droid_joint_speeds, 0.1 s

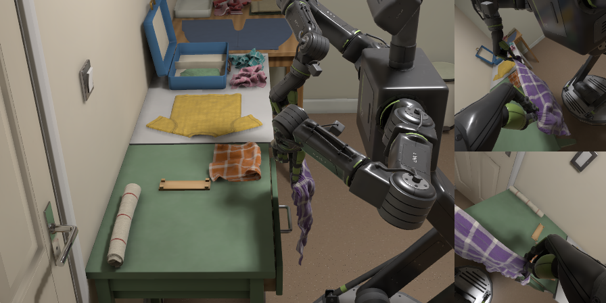R joints 123 33 -96 139 91 -81 101, 303 -61 1034, -17 1 -99, 98 9 -17, 0, tips 16 43 125, 26 51 126, 3 45 124, -10 43 56, -22 42 51. L joints 106 80 -89 126 128 -74 -42, 300 225 1031, -3 0 -100, -1 100 0, 0, tips 15 -39 125, 26 -49 125, 8 -50 126, -10 -43 55, -22 -42 51. Torso joints 385. Base. Camera 398 1498 1828, 4 -87 -50, -100 -3 -3

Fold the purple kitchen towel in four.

[-0.33, -0.09, -0.41, -0.08, -0.72, 0.12, 0.07, 1.00, 0.000, 0.000, 0.000, 0.000, 0.000, 0.000, 0.000, 0.000, 0.000, 0.000, 0.000, 0.000, 0.000, 0.000, 0.000, -0.30, -0.09, -0.22, -0.13, -0.37, 0.39, -0.28, 1.00, 0.000, 0.000, 0.000, 0.000, 0.000, 0.000, 0.000, 0.000, 0.000, 0.000, 0.000, 0.000, 0.000, 0.000, 0.000, -0.010, 0.000, 0.000, 0.00]
